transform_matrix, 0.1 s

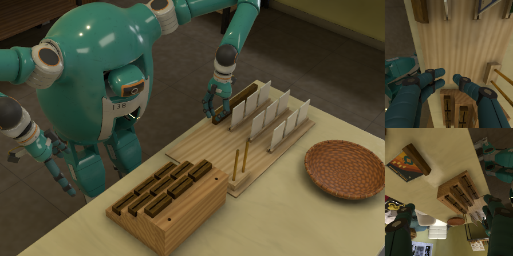R 379 -391 1094, 22 42 -88, -89 45 -1, 126, tips 0 -75 146, 12 74 147, -12 74 147. L 319 240 908, 0 -13 -99, 100 3 0, 14, tips 0 16 146, 12 -15 147, -12 -15 147. Base. Camera 1231 -852 2025, -52 56 -64, 70 71 5
right matrix: -0.389 -0.894 0.222 0.379 -0.788 0.448 0.423 -0.391 -0.478 -0.010 -0.879 1.094; gripper: 0.126; thumb: 0.000 -0.075 0.146; index: 0.012 0.074 0.147; middle: -0.012 0.074 0.147
left matrix: -0.025 1.000 0.003 0.319 0.991 0.026 -0.133 0.240 -0.134 0.000 -0.991 0.908; gripper: 0.014; thumb: 0.000 0.016 0.146; index: 0.012 -0.015 0.147; middle: -0.012 -0.015 0.147
base: 0.000 0.000 0.000

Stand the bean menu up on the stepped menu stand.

right matrix: -0.389 -0.894 0.221 0.379 -0.788 0.447 0.422 -0.391 -0.477 -0.010 -0.879 1.094
left matrix: -0.043 0.999 0.005 0.313 0.989 0.043 -0.142 0.291 -0.142 -0.001 -0.990 0.907
